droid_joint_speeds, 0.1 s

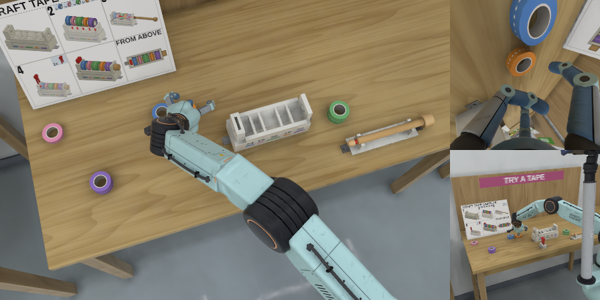R joints -28 62 56 -54 47 94, 706 238 46, 55 -33 -77, 66 -39 64, 73, tips 0 29 103, 46 26 146, -46 26 146. Torso joints 292. Base. Camera 173 313 1189, 32 -11 -94, -29 -96 1

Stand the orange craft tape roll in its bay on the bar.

[-0.06, 0.32, -0.88, 0.75, 0.69, -0.39, 0.48, 0.000, 0.000, 0.000, 0.000, 0.000, 0.000, 0.000, 0.000, 0.000, 0.000, 0.000, 0.000, 0.00]
